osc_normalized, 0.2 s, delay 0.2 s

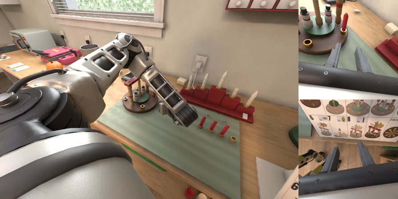R 367 -335 1095, 41 28 -87, 57 -82 0, 44. L 440 340 947, 41 80 -45, 89 -45 0, 34. Base. Head 49 41. Camera 96 64 1329, 50 57 -65, 75 -66 0

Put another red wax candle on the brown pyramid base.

[0.000, 0.000, 0.000, 0.000, 0.000, 0.000, 0.20, -0.031, -0.288, 0.020, -0.070, 0.049, -0.084, 0.39, 0.000, 0.000, 0.000, 0.000, 0.000]
